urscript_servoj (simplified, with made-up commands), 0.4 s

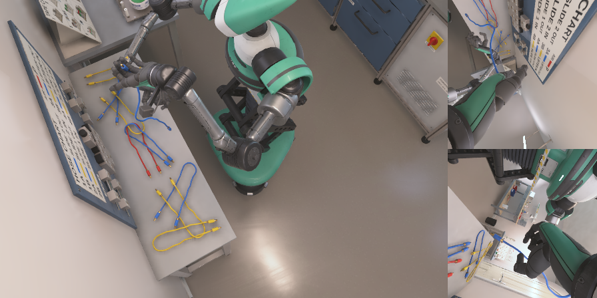R joints 63 49 -68 92 -33 71 14, 449 -31 985, 29 91 -30, -95 31 4, 14, tips 17 26 107, 17 68 108, 6 43 74, -10 40 66, -22 39 60. L joints 97 32 -31 92 -88 79 2, 512 43 1463, 47 -83 30, -15 26 95, 0, tips 64 -96 80, 23 -81 105, 5 -84 111, -13 -78 106, -32 -69 92. Torso joints 268. Base. Camera 498 672 2209, -15 -33 -93, -88 48 -2
right: servoj([1.1075, 0.8481, -1.1930, 1.5978, -0.5825, 1.2393, 0.2424])
right: rq_move(217)
right: set_thumb([0.017, 0.026, 0.107])
right: set_index([0.017, 0.068, 0.108])
right: set_middle([0.006, 0.043, 0.074])
right: set_ring([-0.010, 0.040, 0.066])
right: set_little([-0.022, 0.039, 0.060])
left: servoj([1.7014, 0.5520, -0.5490, 1.6025, -1.5349, 1.3730, 0.0402])
left: rq_move(255)
left: set_thumb([0.064, -0.096, 0.080])
left: set_index([0.023, -0.081, 0.105])
left: set_middle([0.005, -0.084, 0.111])
left: set_ring([-0.013, -0.078, 0.106])
left: set_little([-0.032, -0.069, 0.092])
set_torso([0.268])
set_base([0.000, 0.000, 0.0000])

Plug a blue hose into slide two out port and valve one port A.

right: servoj([1.1176, 0.5862, -1.2786, 1.3170, -0.6099, 1.4298, 0.2226])
right: set_little([-0.021, 0.039, 0.059])
left: servoj([1.7025, 0.5518, -0.5490, 1.6040, -1.5347, 1.3735, 0.0420])
left: set_thumb([0.065, -0.096, 0.079])
set_base([0.000, 0.000, -0.0007])
